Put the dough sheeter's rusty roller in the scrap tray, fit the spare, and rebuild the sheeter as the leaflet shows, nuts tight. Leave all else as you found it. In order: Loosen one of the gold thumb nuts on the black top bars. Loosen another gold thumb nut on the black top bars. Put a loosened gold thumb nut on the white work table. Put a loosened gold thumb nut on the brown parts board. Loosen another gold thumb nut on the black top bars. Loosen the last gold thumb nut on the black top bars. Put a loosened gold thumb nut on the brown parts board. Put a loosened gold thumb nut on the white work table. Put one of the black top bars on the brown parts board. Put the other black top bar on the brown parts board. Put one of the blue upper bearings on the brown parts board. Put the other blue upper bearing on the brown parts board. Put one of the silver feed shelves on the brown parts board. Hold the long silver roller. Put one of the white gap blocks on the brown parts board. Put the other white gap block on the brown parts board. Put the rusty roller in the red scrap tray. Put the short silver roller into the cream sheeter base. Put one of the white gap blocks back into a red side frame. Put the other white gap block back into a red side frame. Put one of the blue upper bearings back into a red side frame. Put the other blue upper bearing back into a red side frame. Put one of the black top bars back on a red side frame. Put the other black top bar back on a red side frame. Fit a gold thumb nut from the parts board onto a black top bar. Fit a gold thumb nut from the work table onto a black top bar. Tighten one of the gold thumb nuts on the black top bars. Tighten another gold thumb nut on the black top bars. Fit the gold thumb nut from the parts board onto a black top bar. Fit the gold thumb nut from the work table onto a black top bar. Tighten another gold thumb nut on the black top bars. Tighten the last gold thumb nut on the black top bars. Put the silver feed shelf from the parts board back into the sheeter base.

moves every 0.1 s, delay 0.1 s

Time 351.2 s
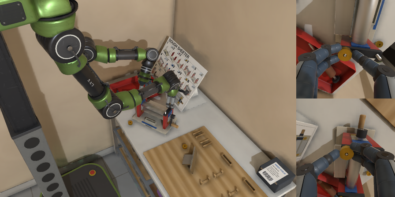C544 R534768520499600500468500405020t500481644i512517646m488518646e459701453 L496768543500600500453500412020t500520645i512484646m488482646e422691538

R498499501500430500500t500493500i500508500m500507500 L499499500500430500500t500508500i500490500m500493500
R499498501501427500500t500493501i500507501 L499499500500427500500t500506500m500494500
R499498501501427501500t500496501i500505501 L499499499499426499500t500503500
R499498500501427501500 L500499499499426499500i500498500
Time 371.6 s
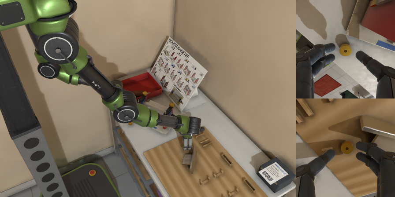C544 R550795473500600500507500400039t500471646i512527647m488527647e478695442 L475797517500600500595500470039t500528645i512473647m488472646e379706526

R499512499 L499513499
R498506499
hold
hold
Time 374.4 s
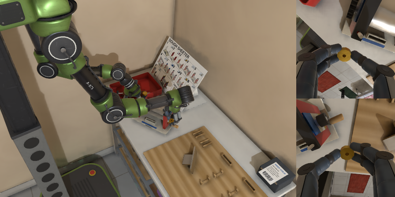C544 R530768493501600500569499428016t500484645i512516646m488517646e463701446 L481770521499600500596501471017t500517644i512484646m488482647e378706526

R478483531500477500500 L513477512
R484490524500479500500 L513484512500501500500
R490494515500484500500 L511489510500502499500
R494497508501489501500 L508493507
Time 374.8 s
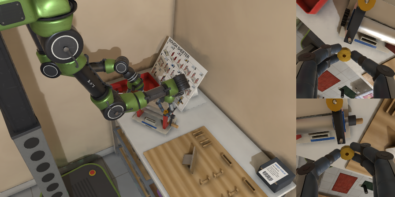C544 R524763502501600500585499447016t500484645i512516646m488517646e463700450 L485763525499600500596501470017t500517644i512484646m488482647e381706527

L504497504
hold
hold
L499499500
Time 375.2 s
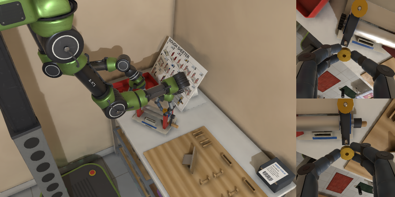C544 R523763503500600500588500453016t500484645i512516646m488517646e464700452 L487763526500600500595500469017t500517644i512484646m488482647e383706527

hold
R500499500 L499499501
R502500505 L501500505
R504500509 L503500510
R504501509 L503501510
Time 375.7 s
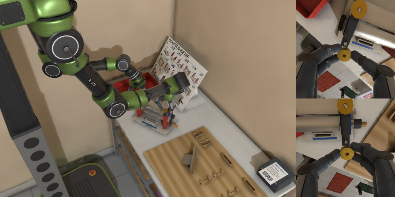C544 R523763504500600500588500453016t500484645i512516646m488517646e464700452 L487763527500600500595500469017t500517644i512484646m488482647e384706527

R503502507 L502502508t500491497m500512495
R500505503 L500505504
R499507501 L499507501
R498506500 L498506500
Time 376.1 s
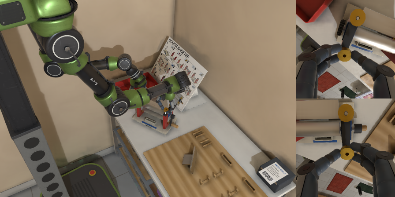C544 R524764506500600500588501453016t500484645i512516646m488517646e466698454 L488764529500600500595500469017t500518644i512485646m488482646e385706527

hold
hold
Rt500510497 L500500500
R499502499
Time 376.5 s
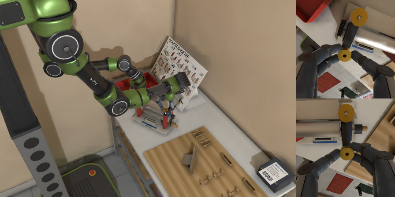C544 R524765506500600501588500453016t500484644i512516646m488516646e466698454 L488765529500600500595500469017t500518645i512485646m488483646e385706527

hold
hold
hold
L500499499
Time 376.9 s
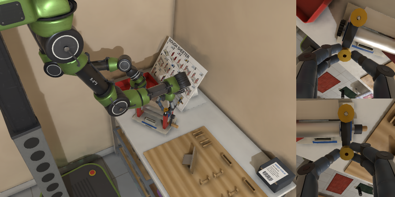C544 R525765506500600501588500453016t500483645i512516646m488516646e466698454 L488765529500600500595500469017t500518645i512485646m488483646e385706527

hold
hold
hold
R498500499
R498499499
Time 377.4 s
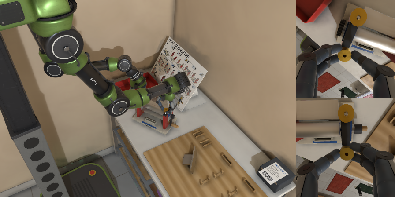C544 R525765506500600501588500453016t500483645i512516646m488516646e466698454 L488765529500600500595500469017t500518645i512485646m488483646e385706527

R499499500
R500499500
R499499501
R498499501
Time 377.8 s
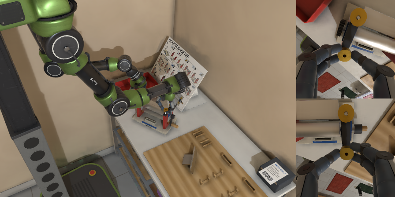C544 R525764506500600500588500453016t500483645i512516646m488516646e466698454 L488765529500600500595500469017t500518644i512485646m488482646e385706527

R497500500
R497500499
R498500498
R499500497
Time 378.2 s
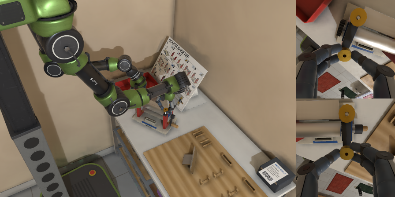C544 R524764507500600500588500453016t500483645i512516646m488516646e466698454 L488765529500600500595500469017t500518644i512485646m488482646e385706527

R500500497
R501500498
R501499500
R501499502
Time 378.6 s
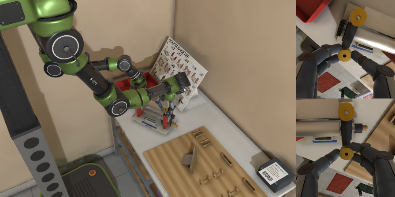C544 R524765506500600500588500453016t500483645i512516646m488516646e466698454 L488765529500600500595500469017t500518645i512485646m488482646e385706527

R499500501
R498501501
R498501500
R499501500
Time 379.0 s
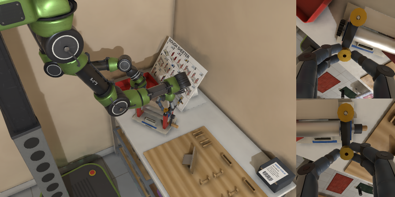C544 R524765506500600500588500453016t500483645i512516646m488516646e466698454 L488765529500600500595500469017t500518645i512485646m488482646e385706527

hold
R499500500
hold
hold
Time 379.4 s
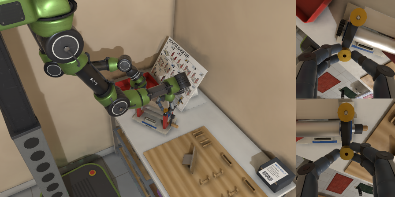C544 R524765506500600500588500453016t500483645i512516646m488516646e466698454 L488765529500600500595500469017t500518644i512485646m488482646e385706527

R499500500500497500500t500513495i500490497m500489496 L499500500500497499500t500488496i500508497m500512496
R499501500500493500500t500514495 L500502500500493499500
R499503500500488499500 L499503500500488499500i500509497
R499504500500486499500m500488496 L499504500500486500500
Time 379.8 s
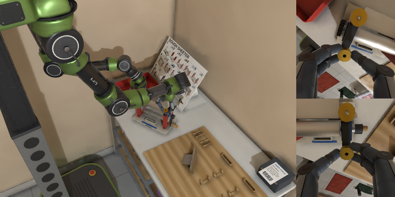C544 R524765506500600500590500456016t500483645i512516646m488516646e467698454 L488765529500600500596500472016t500517644i512485646m488482646e385706527

R499504500500486500500 L499504500500486500500
R499503500500492500500 L500503499500492500500
R500502501499513500500 L499502499500513500500
R500500501499537500500 L499501499500537500500
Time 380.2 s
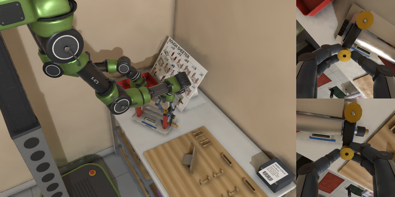C544 R524767506500600500595500469016t500483645i512516646m488516646e468697456 L488767529500600500599500486016t500517645i512485646m488482646e384706527

R501499501500556500500 L499500499500556500500
R501499501501567499500 L500500498500567499500
R501498500501572499500 L500499498499571499500
R501498500501574500500 L499499498499574499500
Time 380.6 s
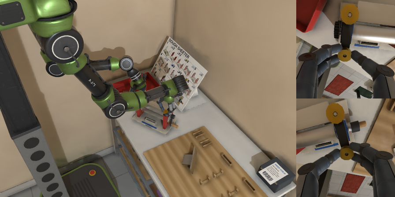C544 R525767506500600499569499428016t500483645i512515646m488516646e462700451 L488767529499600501581501441016t500518645i512485646m488483646e388705528

R501498499501574500500 L499499499498574500500
R501499499501574499500 L499499499499574500500
R501499499501572499500 L498499499499572500500
R500499499501570498500t500513495m500489496 L498499499499570500500i500507497
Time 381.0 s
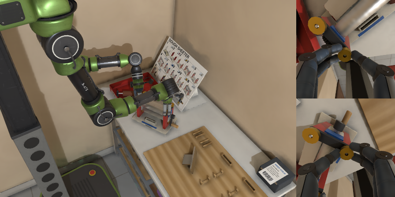C544 R525767506499600498494498400016t500483645i512515646m488516646e451704445 L488767529500600501512501401016t500518645i512485646m488483646e401702531

R500498499501555498500t500506498i500496499m500494498 L498499499499555501500t500494498i500504499m500505498
Rt500499500i500501500m500501500 Lt500501500i500499500m500499500
R500499500501502499500t500498500i500502500m500502500 L499499500500502501500t500502500i500499500m500498500
R499499500500472499500t500497500i500503500m500503500 L499499500500472500500t500503500i500497500m500498500
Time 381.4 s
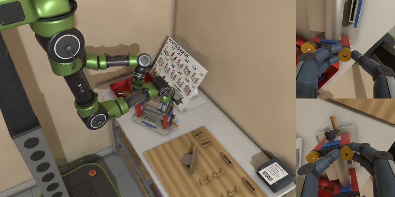C544 R525767506499600499435499424017t500482645i512516646m488517647e444706442 L488767528501600500450500413018t500518645i512484646m488482646e411698532

R498499500500449500500t500496500i500503500m500503500 L500500501500450500500t500504500i500497500m500497500
R498499501500436500500t500492500i500508500m500508500 L499500500500436500500t500507500i500491500m500493500
R498499502501430500500i500508500 L499499500500430500500m500494500
R498498502502427500500 L499499500500428500500
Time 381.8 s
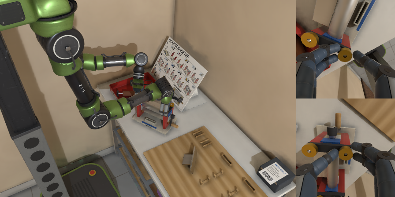C544 R525767505500600498471498404027t500477645i512520646m488521647e447705443 L488767529500600500489500401027t500523645i512480646m488478646e405701532

R498498501502426501500m500502500 L499499500500427499500i500497500
R498498501501426501500 L499499500500427499500
R498498500501428501500t500508500i500492500m500492500 L499499500500428498500t500493500i500507500m500507500
R498499500500430501500t500502500i500499500m500498500 L500498500500430498500t500499500i500501500m500501500
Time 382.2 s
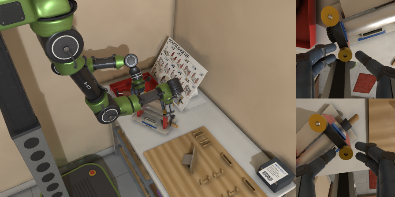C544 R525767506501600499550499413037t500473645i512526646m488526647e458702448 L488767529498600501564502423036t500527645i512474646m488474646e392705529

R498498499500438501500m500499500 L500498500500438497500
R498498500500458501500t500505500i500495500m500495500 L501498499500458497500t500496500i500504500m500504500
Rt500505500i500495500 Lt500496500i500504500m500504500
R498499500500493501500t500505500 L500499499500493499500t500496500m500504500
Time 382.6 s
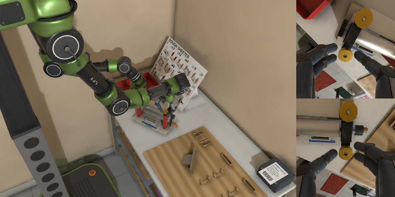C544 R525767506501600500594499465030t500476646i512523646m488523647e467698455 L488767529499600500598501482030t500524645i512477646m488476646e384706527

R499500499499505501500m500499500 L499499499500506500500t500496500i500504500m500504500
R499500500500525500500t500506498i500496499m500496498 L498500499500525500500t500496500i500504500m500504500
R500500500500545500500t500511496i500493498m500491497 L498500499500545500500t500497499i500502499m500502499
R499499500500560500500t500515494i500490497m500489496 L499500499500560500500t500493497i500505498m500505498
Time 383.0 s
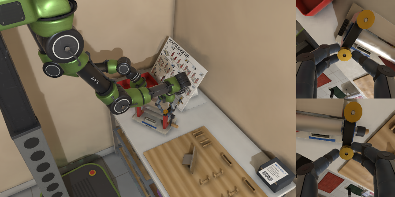C544 R524767506500600500593500464021t500481646i512518646m488519647e468697455 L488767529500600500598500480020t500519645i512482646m488482646e384706527

R500499500500568500500t500513495i500492497m500489496 L499499499500568500500t500487495i500509497m500508497
R500499500500571500500t500514495i500492497m500488496 L499499499499571499500
R500498500501573500500i500492497 L499499499499573499500t500486495i500508498m500509498
R499498500501573499500 L499498500498573500500
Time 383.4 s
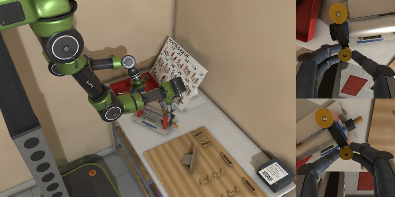C544 R525768506500600499548499412017t500482645i512515645m488517646e458702449 L488767529499600501563502422016t500518644i512485645m488484645e391705529

R499498499501573499500 L499498500499573500500i500508497
R499499499501571499500 L498498500499571501500m500509497
R500499500501567498500t500512495i500493497m500491497 L498499500499568501500t500489496i500507498m500507498
R500498500501550498500t500505498i500497499m500497499 L499498500499551501500t500495498i500503499m500503499
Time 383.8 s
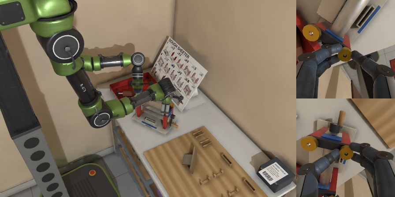C544 R525767506498600499470498405016t500482645i512515645m488516646e447705443 L487768529501600501488501401016t500517644i512485645m488484646e404701532

R499498500501527498500t500499500i500501500m500501500 L499498500499528501500t500501500i500499500m500499500
R499498500500495499500t500498500i500502500m500502500 L499498500500496501500t500502500i500498500m500498500
R498499500500467499500t500497500i500503500m500503500 L499499500500467501500t500503500i500497500m500497500
R499499500500446499500t500496500i500504500m500504500 L500499501500446500500t500504500i500496500m500496500
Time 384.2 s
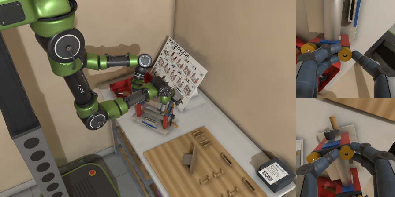C544 R525767506499600500436499423020t500480645i512517646m488518646e444706442 L487767529500600500450500413019t500519645i512484646m488482646e411698532

R499499501500435500500t500493500i500508500m500507500 L499500500500435500500t500507500i500492500m500492500
R499499501501430500500t500493500i500507501m500506500 L499499500500430500500t500507500
R499498502502427500500t500496500 L499499500499428500500t500504501i500494501
R499498501502426500500i500503500 L499499500499427499500
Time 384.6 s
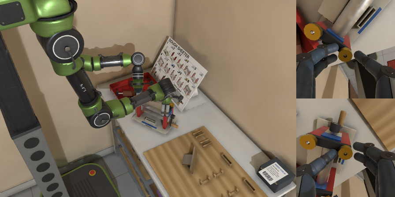C544 R525768506500600498495498400033t500474645i512523646m488524646e450705444 L488767529500600501512501401032t500526645i512477646m488476646e401702531

R499498501501426501500i500500501m500500501 L499499500500427499500i500499501m500500501
R499498500500428501500t500508500i500495500m500491500 L499499499500428498500t500492500i500509500m500509500
R498498500500430501500t500506500i500496500m500496500 L500499499500430498500t500497500i500502500m500501500
R498498499500441501500t500505499i500496499m500496499 L500499499500441497500t500498500i500502500m500502500
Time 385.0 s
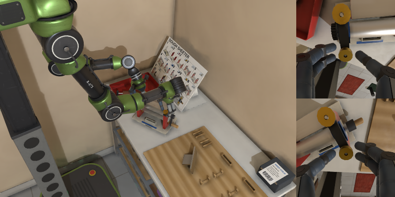C544 R525768506501600500569499428034t500474645i512524647m488524647e462701451 L488767529498600500581502441033t500526646i512476647m488475647e389705528

R498498499500462501500t500504500i500495500m500495500 L501498499500462498500t500495500i500505500m500505500
R498499500500481501500 Li500505500m500505500
Rt500503501i500496500 Lt500495500i500505500m500505500
Rt500501499i500499499m500498499 Lt500497499i500503499m500503499
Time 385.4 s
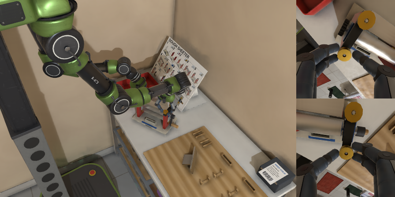C544 R524767506500600500596500471022t500480645i512519647m488518647e468697456 L488767529500600500599500488022t500520646i512481647m488480647e384706527

Rt500506498i500495498m500495498 Lt500492497i500507498m500507498
Rt500511495i500492497m500491496 Lt500487494i500511496m500511496
R499499500500502500500t500511496i500491497 L499499500500502500500t500487494i500511496m500511496
R499499500500519500500t500512496i500490497m500490497 L498499499500518500500t500486495i500512496m500512496
R500499500500539500500m500490497 L498499499500538500500
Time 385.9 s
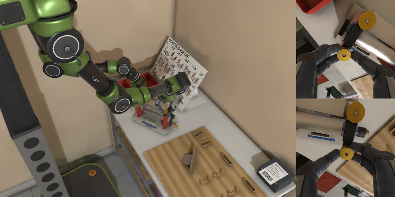C544 R524767506500600500596500472018t500482644i512517646m488517646e468697456 L488767529500600500599500489017t500517644i512483647m488482646e384706527

R500499500500557500500 L498499499500556500500
R500499500500567500500t500513495 L498499499500567499500
R500499500500571500500 L499499499499572499500
R500499500501573500500 L499499499499574499500
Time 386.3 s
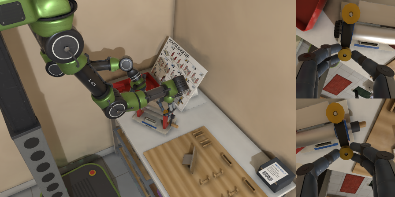C544 R525767506500600499570499429017t500482644i512516646m488516646e462700451 L488767529499600501582501443017t500518645i512484646m488484646e388705528

R500499500501573499500 L498499500499574500500
R500499500501574499500 L498499500499574500500
R499499500501572499500 L498499500499573501500
R499499500501570499500 L498499500499571501500
